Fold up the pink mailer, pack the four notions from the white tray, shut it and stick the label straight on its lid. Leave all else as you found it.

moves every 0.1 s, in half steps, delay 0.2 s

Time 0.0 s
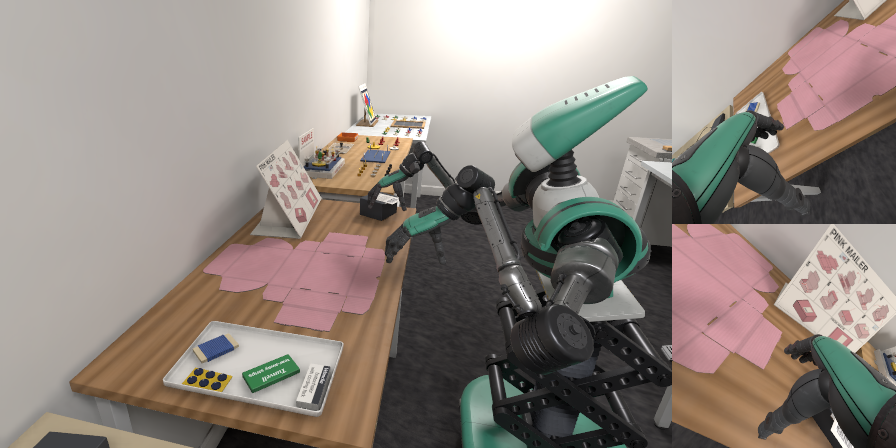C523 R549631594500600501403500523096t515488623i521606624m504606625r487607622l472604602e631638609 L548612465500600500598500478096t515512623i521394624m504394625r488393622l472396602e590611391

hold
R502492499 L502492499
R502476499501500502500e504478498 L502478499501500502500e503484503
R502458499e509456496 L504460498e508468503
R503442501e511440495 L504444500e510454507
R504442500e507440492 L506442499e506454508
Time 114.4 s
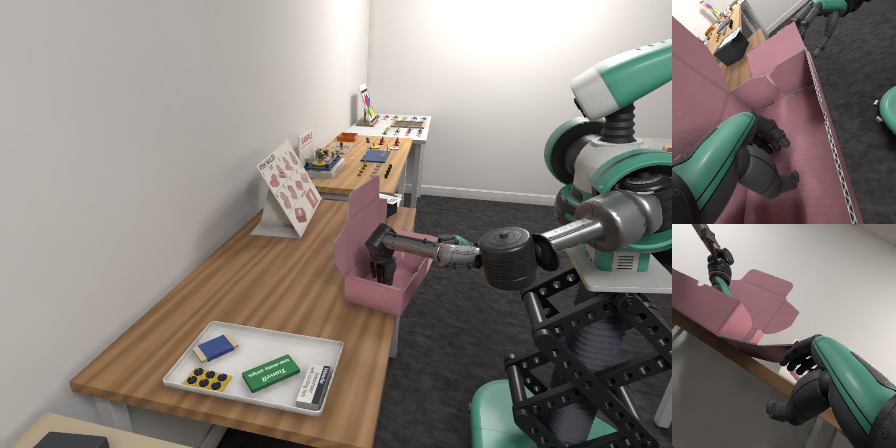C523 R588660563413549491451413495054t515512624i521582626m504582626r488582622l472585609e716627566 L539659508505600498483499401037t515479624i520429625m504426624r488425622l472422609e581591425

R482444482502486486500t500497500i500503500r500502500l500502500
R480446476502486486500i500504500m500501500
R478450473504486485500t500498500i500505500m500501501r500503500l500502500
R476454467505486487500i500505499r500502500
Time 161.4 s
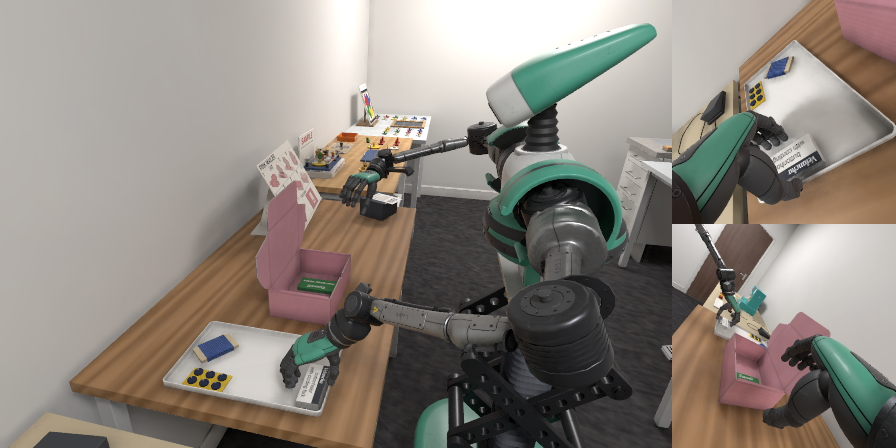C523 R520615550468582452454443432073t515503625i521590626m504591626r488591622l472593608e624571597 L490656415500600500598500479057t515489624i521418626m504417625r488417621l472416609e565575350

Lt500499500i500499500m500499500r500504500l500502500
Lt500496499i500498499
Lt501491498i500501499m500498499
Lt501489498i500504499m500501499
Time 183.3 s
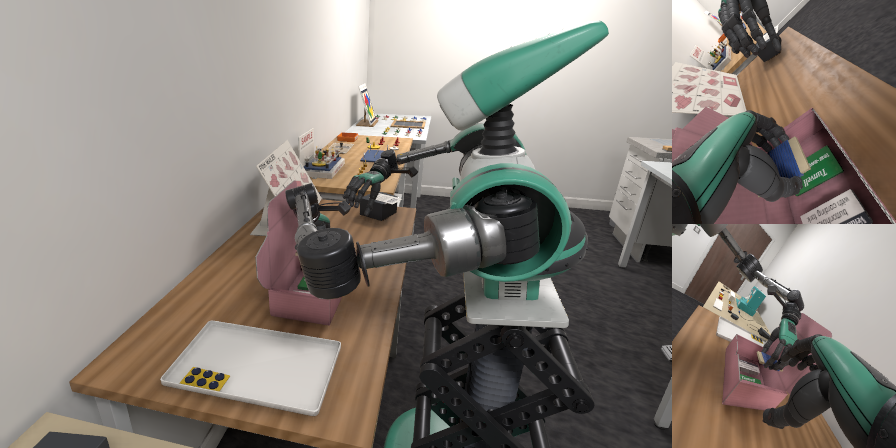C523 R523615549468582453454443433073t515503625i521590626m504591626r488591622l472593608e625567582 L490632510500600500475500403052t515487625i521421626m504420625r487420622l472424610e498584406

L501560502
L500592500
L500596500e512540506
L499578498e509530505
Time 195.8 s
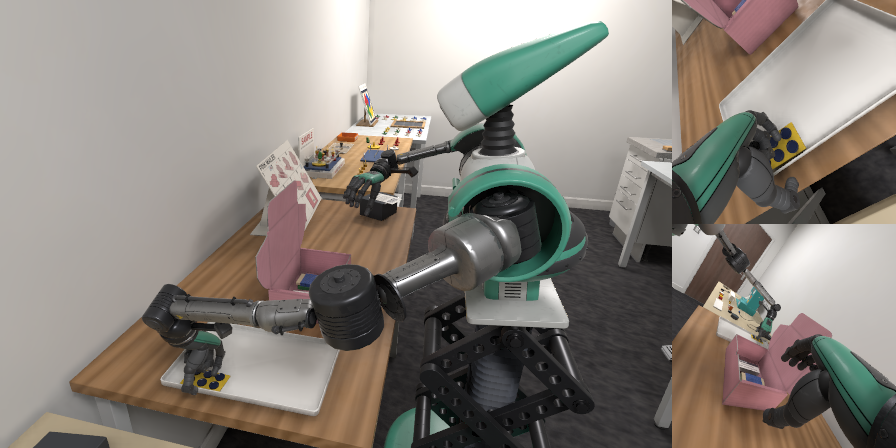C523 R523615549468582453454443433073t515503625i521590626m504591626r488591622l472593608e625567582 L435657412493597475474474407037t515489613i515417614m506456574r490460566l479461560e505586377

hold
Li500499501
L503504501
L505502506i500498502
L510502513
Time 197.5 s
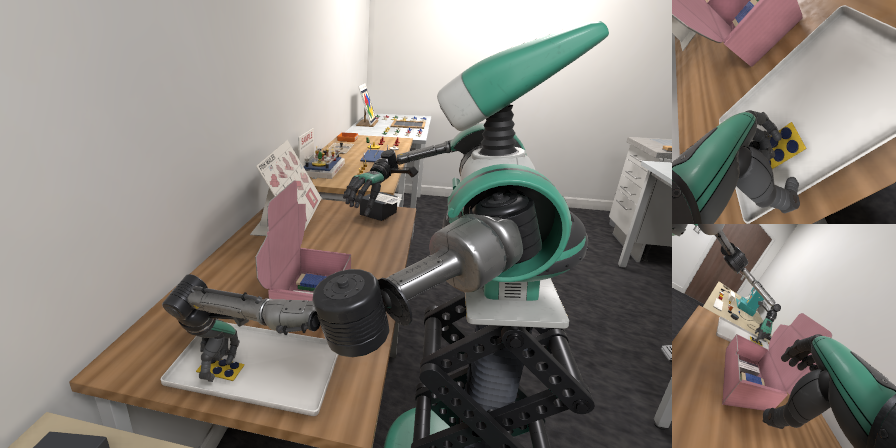C523 R523615549468582453454443433073t515503625i521590626m504591626r488591622l472593608e625567582 L441657420493597476474475407037t515489613i515417614m506456574r490460566l479461560e506586375

L500468504504502498500t501500499i500498500
L498440510508502498500t501498496i500502496
L493434519518502496500t500498500i500505500m500500499l500500499
L496452524525500493500t500495500i500508499m500500497r500500497l500500498
L495464527529500491500t500498497i500503497m500501500r499500500l501500500
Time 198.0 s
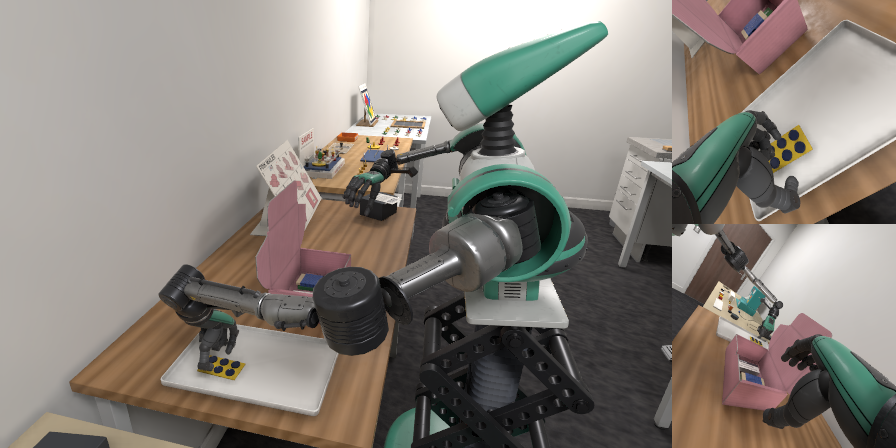C523 R523615549468582453454443433073t515503625i521590626m504591626r488591622l472593608e625567582 L440648423494598482473481406035t515487611i515418612m506456574r490460566l479461560e506584374

L491470524527500492500t500498499i500502498m500500501l501500500
L494482516517500494500t500496499i500503499m500500498r500500499l500499498
Lt500500499i500499499m500500501r500500501l500500501
L503500501502500499500t501500500i500501499m501500500r501500500l500500501
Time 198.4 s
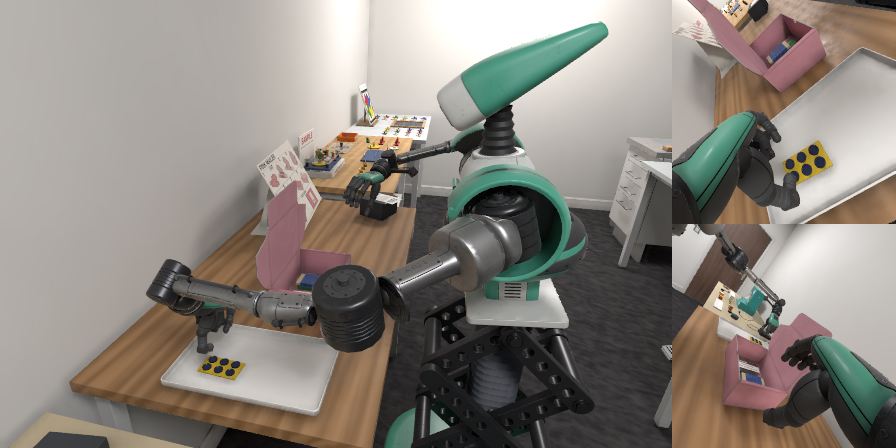C523 R522615549468582453454443433073t515503625i521590626m504591626r488591622l472593608e625567582 L439642428499600499472499404030t515484610i515422611m506456573r490460565l479461559e505585376

Lt500498500i500503499m500500498r500500498l500500499
Lt500503500i500499500m500500501r500500501l500500501
L500518500t500499499i500501499m499500500r499500500l500500499
L503550501500502500500t500497499i500503499m500500498r500499498l500499498
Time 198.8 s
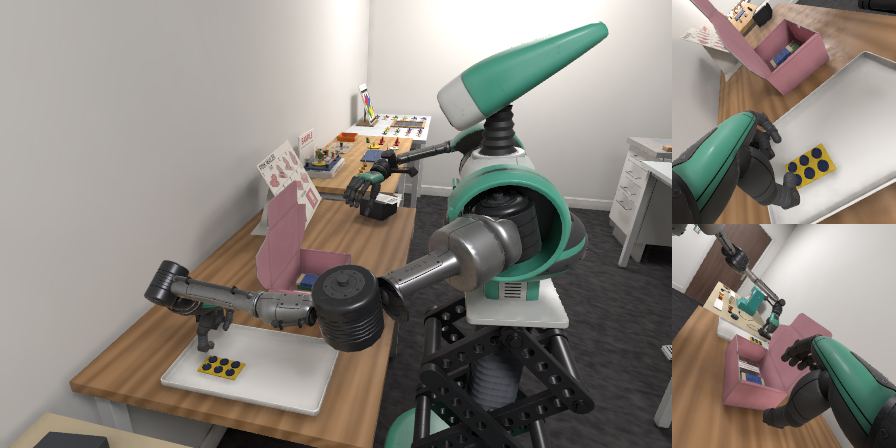C523 R523615549468582453454443433073t515503625i521590626m504591626r488591622l472593608e625567582 L440642428500600500472500404027t515483610i516424610m506456572r490460564l479461558e506585376

L504572503500504500500t501494499i501505498m500500497r500500497l501500497
L504572503500504500500t501502498i500497499m500500502r500500502l501500501
L501560502r500500502e497516521
L502546499r500500502l500500502
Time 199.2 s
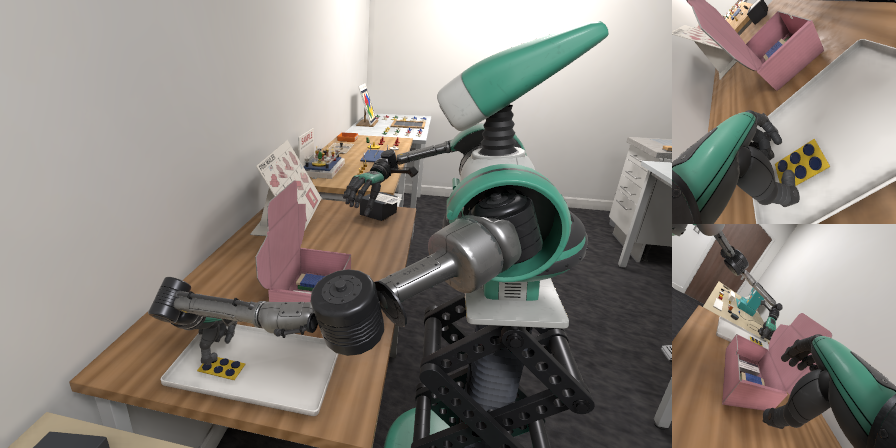C523 R523615549468582453454443433073t515503625i521590626m504591626r488591622l472593608e625567582 L440652428500600500471500404023t516480609i516427608m506457571r490460563l479460557e506588378

L500528500r500500501l500500501
hold
hold
hold
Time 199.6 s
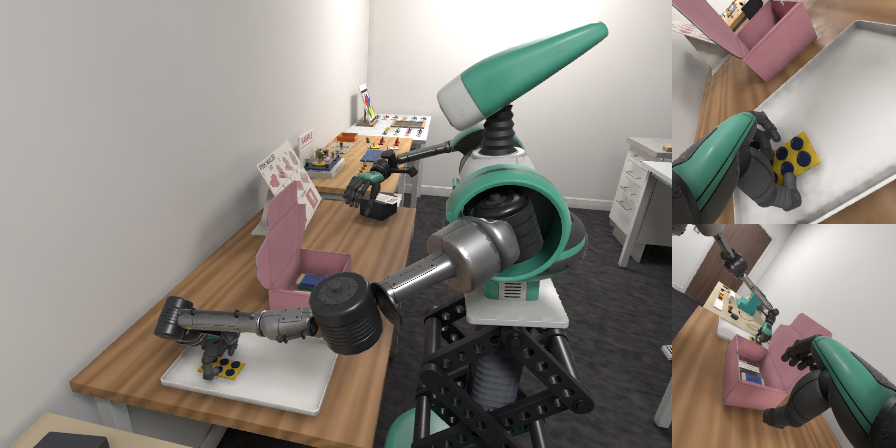C523 R523615549468582453454443433073t515503625i521590626m504591626r488591622l472593608e625567582 L440661428500600500470500405031t516485607i516422608m506457574r490460566l479461559e505592382

L500500500
L500506500
L500512500
L500512500
Lt499500500
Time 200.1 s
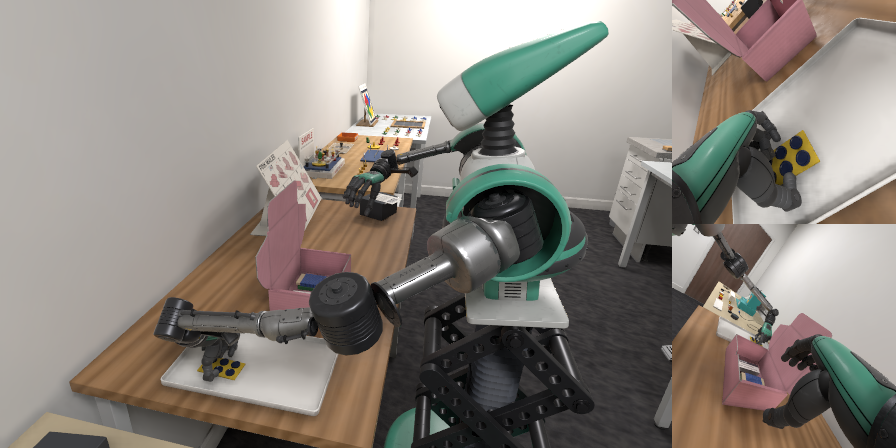C523 R523615549468582453454443433073t515503625i521590626m504591626r488591622l472593608e625567582 L440661428500600500470500404031t517484607i516422608m506457574r490460566l479461559e505592382

hold
L502508499
hold
hold
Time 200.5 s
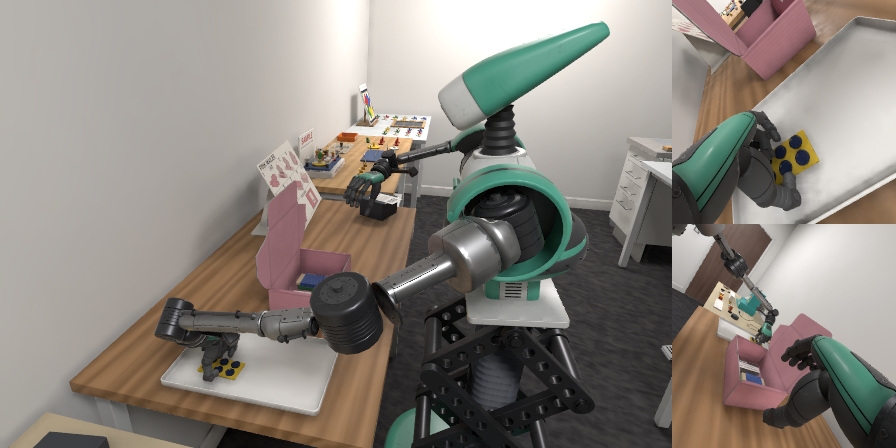C523 R523615549468582453454443433073t515503625i521590626m504591626r488591622l472593608e625567582 L440661428499600499471499404030t516484607i516422608m506457574r490460566l479461559e505592382

hold
Lt500495500i500505500
L500506500
Lt501495500
Li500501500
Lt500499500i500503499m500500499
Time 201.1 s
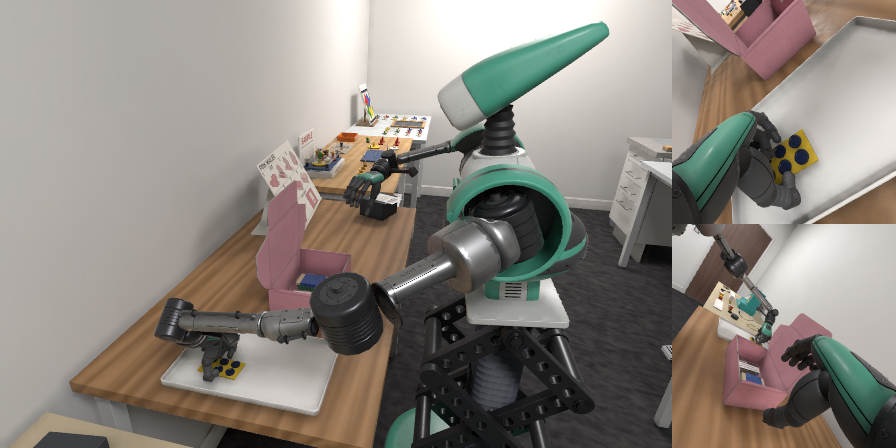C523 R523615549468582453454443433073t515503625i521590626m504591626r488591622l472593608e625567582 L440662428499600499471499404026t516482607i516425608m506457574r490460566l479461559e505592382

Lt500497499i501506497m500500497r500500497l500500498
Ll501500497
Lt500496500i501506498m500500497r500500497
L503506501m500500497r500500497l501499497
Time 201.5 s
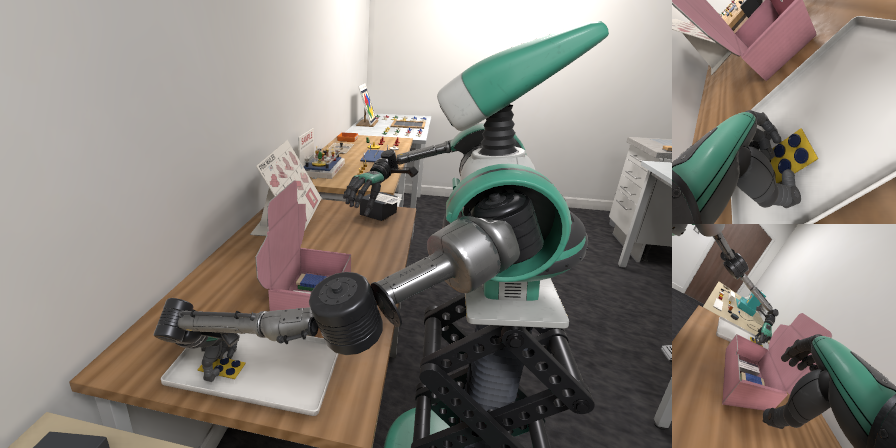C523 R523615549468582453454443433073t515503625i521590626m504591626r488591622l472593608e625567582 L440662428500600500470500404026t516481606i516425608m506457572r490460564l479461558e505592383

Lm500500497r500500497
Lm500500497l500500498
Lm501500497r500500497l500500498
hold
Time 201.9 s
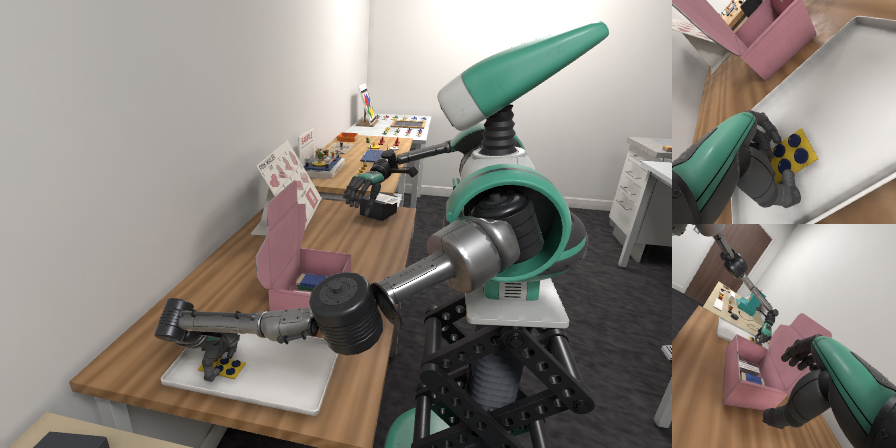C523 R523615549468582453454443433073t515503625i521590626m504591626r488591622l472593608e625567582 L440662428499600500470499404026t516481606i516425608m506456568r490460561l479460555e505592382

Lm500500497r500499497l500499498
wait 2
L500496500m500499498r499499499l500499499
L500490500
L500484500
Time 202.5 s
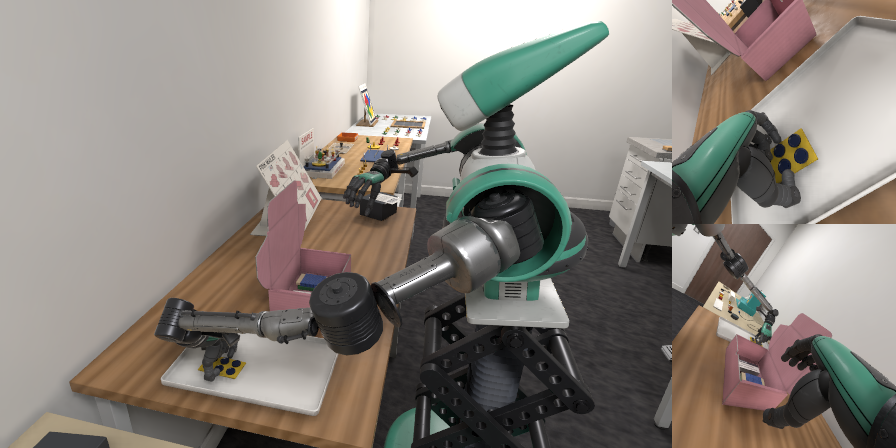C523 R523615549468582453454443433073t515503625i521590626m504591626r488591622l472593608e625567582 L440662428500600500470499404026t516481606i516425608m506456565r490459557l479459552e505592382

L502480499m500499499r500499499
L501478497
L499480498
L500486500
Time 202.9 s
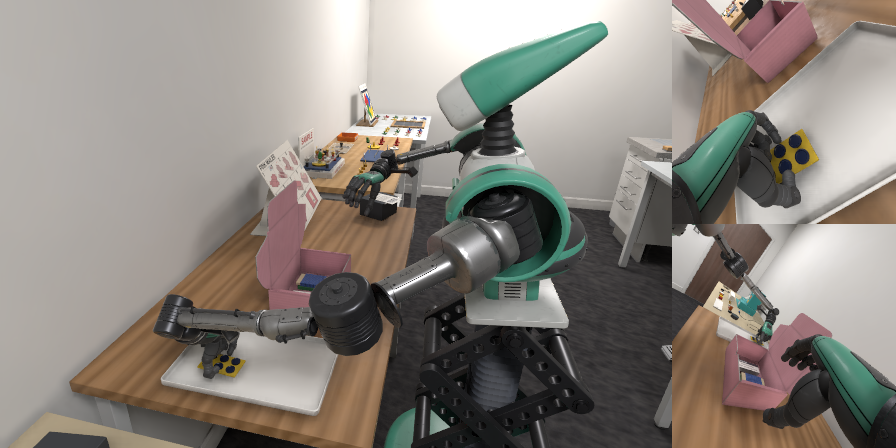C523 R522615549468582453454443433073t515503625i521590626m504591626r488591622l472593608e625567582 L440659428500600500470500405026t516481607i516425608m506455563r490458557l478458552e505591381

hold
hold
hold
L500454500
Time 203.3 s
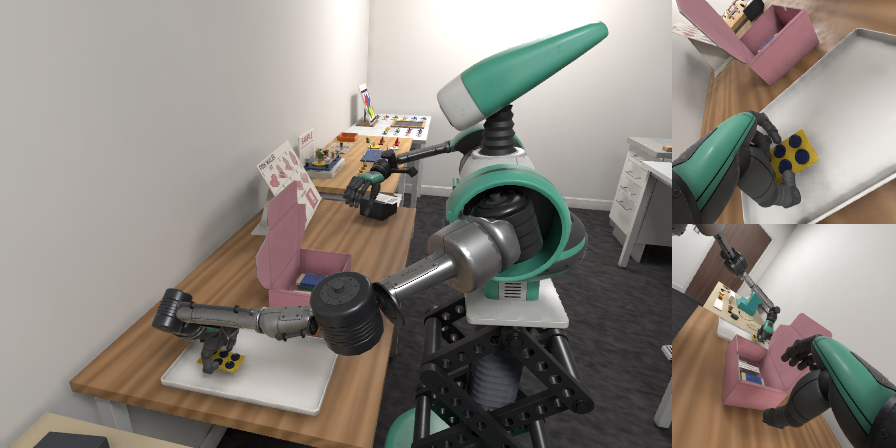C523 R522615549468582453454443433073t515503625i521590626m504591626r488591622l472593608e625567582 L440656428500600500470500405027t516482607i516425608m506455562r490458556l478458551e505590380

L504412503
L520390506
L548408513e521464441
L576434520500498500500e534472431
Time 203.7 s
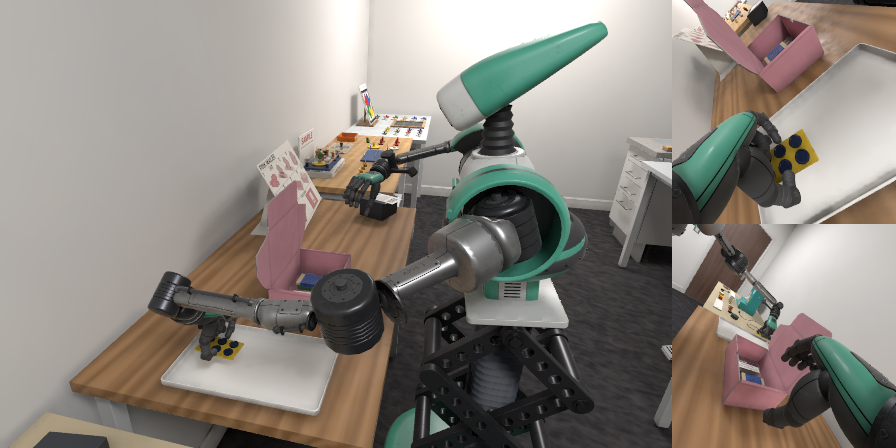C523 R522615549468582453454443433073t515503625i521590626m504591626r488591622l472593608e625567582 L442643429500600500470500405027t516482607i516425608m506455562r490458556l478458551e506586375

L597464527e544480428
L608482533501498497500
L609492539501498497500
L599494555
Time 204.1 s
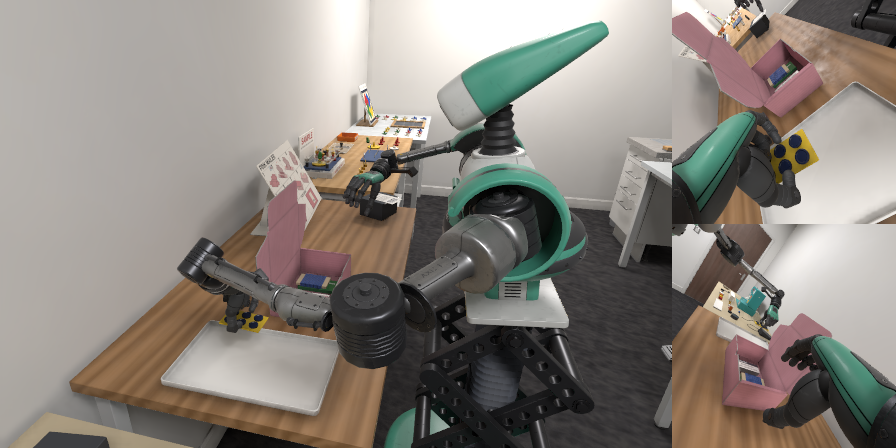C523 R523615549468582453454443433073t515503625i521590626m504591626r488591622l472593608e625567582 L459633434499600499471499404027t516482607i516425608m506455562r490458556l478458551e514581361

L585496573501498497500
L564496589501498497500
L546498602502498499500
L530498610e458508557
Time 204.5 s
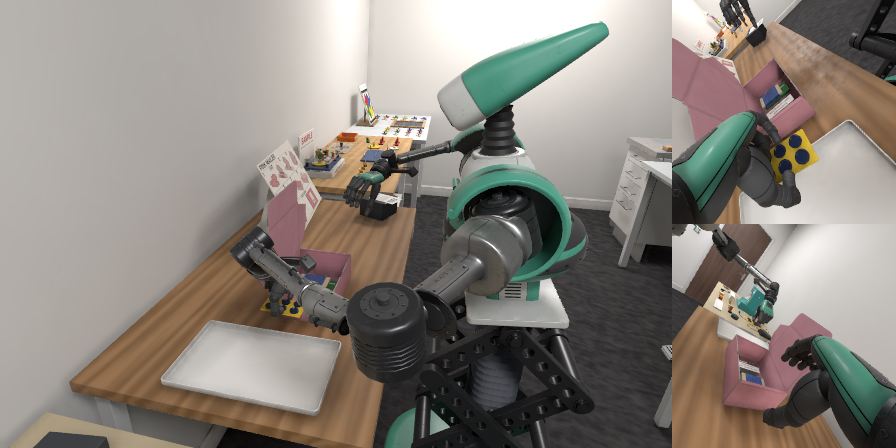C523 R523615549468582453454443433073t515503625i521590626m504591626r488591622l472593608e625567582 L476632448500600499473499404027t516482607i516425608m506455562r490458556l478458551e516582359

L523498613e453506569
L520498612e454506577
L522500611500498500500t499495498r500499499l500500499e459510581
L520498612e466508587
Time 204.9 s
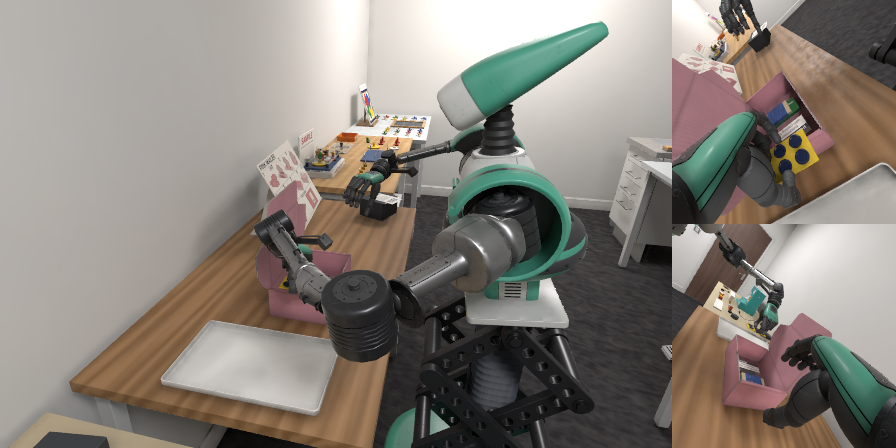C523 R523615549468582453454443433073t515503625i521590626m504591626r488591622l472593608e625567582 L481632468500600500473500404027t516482607i516425608m506455562r490458556l478458551e509583369

L519500606e471506584
L513498569
L506500526
hold
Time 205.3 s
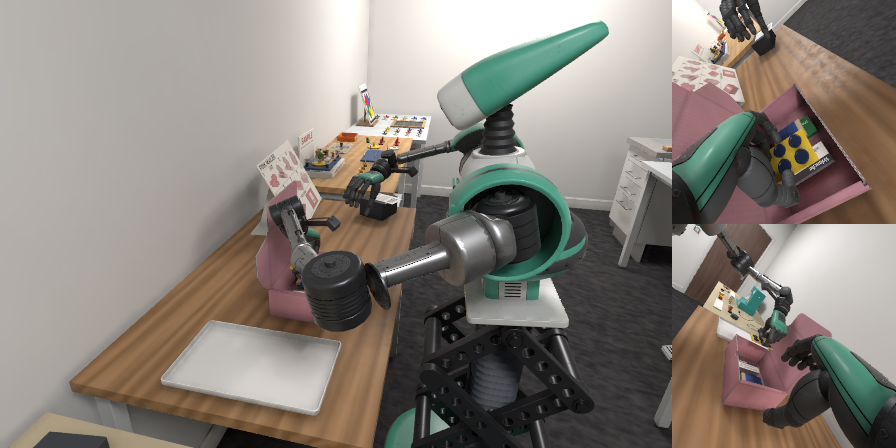C523 R523615550468582453454443433073t515503625i521590626m504591626r488591622l472593608e625567582 L485632491500600499474499403026t516481607i516425608m506455562r490457555l478458551e501584389

hold
L499500498502500499500
hold
hold
